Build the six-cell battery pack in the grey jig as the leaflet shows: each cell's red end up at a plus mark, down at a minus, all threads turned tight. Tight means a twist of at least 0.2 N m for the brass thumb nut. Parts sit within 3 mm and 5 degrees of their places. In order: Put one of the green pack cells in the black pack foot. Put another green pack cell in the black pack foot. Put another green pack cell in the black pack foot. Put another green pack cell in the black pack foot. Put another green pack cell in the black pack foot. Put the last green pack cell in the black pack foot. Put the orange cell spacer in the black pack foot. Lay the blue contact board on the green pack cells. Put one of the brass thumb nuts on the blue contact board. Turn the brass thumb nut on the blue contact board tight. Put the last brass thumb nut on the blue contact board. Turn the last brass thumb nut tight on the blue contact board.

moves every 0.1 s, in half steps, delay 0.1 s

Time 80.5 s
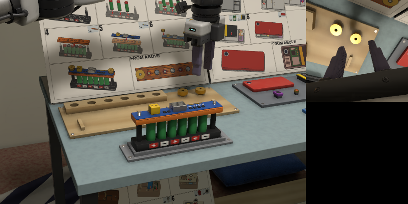C524 R533592502501600500560500580042e452537461

R498556497
R497550499
R498536501
R502520499
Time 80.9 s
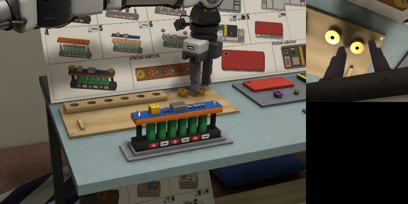C524 R533602501501600500560500580042e450542462

R502512499
R500506500
hold
R500500500
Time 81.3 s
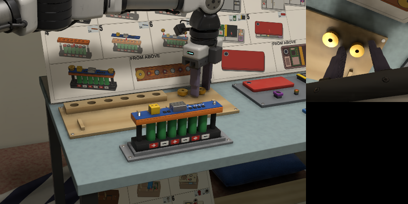C524 R533605501501600500560499580042e451543462

R502500499500500500460
R500500500500500500460
R500500500500500500460
R500500500
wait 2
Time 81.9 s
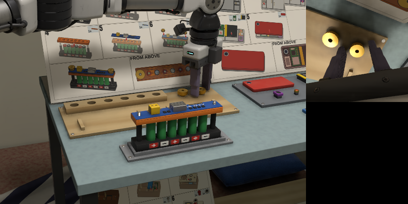C524 R533605501501600500560499580042e451543462

hold
R500500500500500500466
hold
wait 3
R500486500
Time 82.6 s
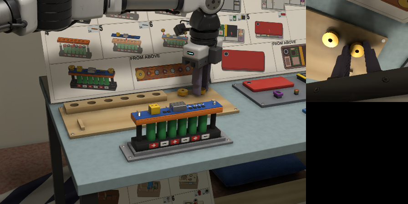C524 R533605501501600500560499580024e451543462

R500468500
R500440496
R498420489
R500418469
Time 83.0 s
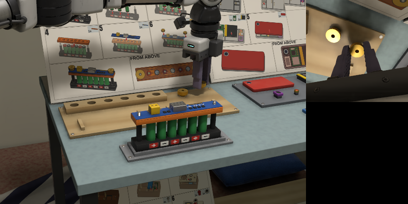C524 R533598501501600500560499580024e450540462

R501430448
R502444423500502500500
R500454408
R500464401498502501500
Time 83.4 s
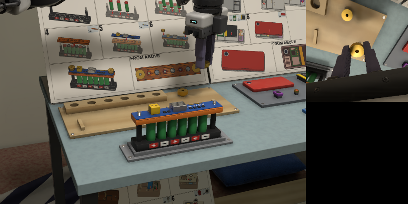C524 R533583490501600501561499579024e446531464

R500470398
R501482396498504501500
R503490395
R501498396
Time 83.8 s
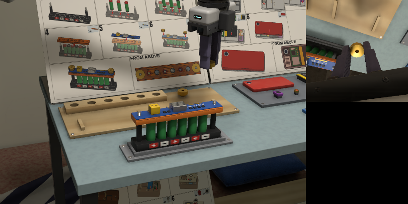C524 R533576469501600501562499578024e442525465

R502500405497502499500
R501500429
R500500455500502500500
R501500478
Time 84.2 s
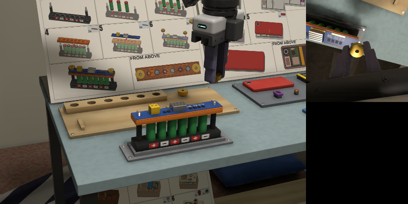C524 R533576450501600500563499577024e443523463

hold
hold
hold
R500508500498494501500
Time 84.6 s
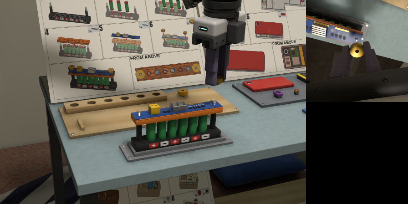C524 R533576447501600501564499577024e444522463

R499518498498488501500
R501528497498482501500
R501534497500478500500
R499528498499482498500
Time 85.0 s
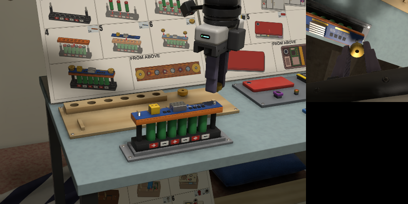C524 R533580446500600500556500583024e444524463

R500520500499488498500
R500514500
R500514500
R500512500
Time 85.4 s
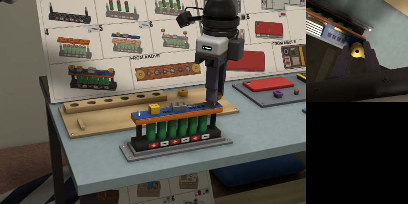C524 R533584446501600499549500587024e444526464

R500510500
hold
hold
R500508500498546501500
R500508500498592501500
